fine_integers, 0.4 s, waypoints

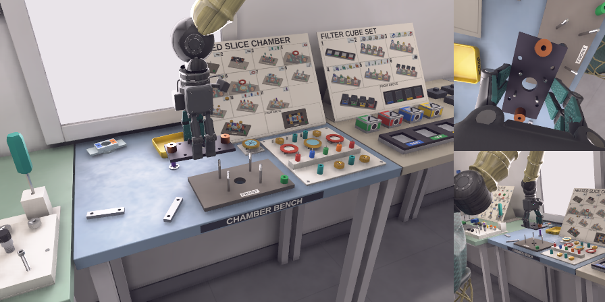R 690 -266 92, 1 0 -100, -75 66 -1, 76. Base. Camera 298 285 440, 44 -76 -48, -87 -49 -2
69029,-26605,9204,-12941,28522,-50,7578,0,0,0

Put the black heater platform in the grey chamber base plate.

60159,-28250,9505,-13358,28442,-147,6596,13,1,5
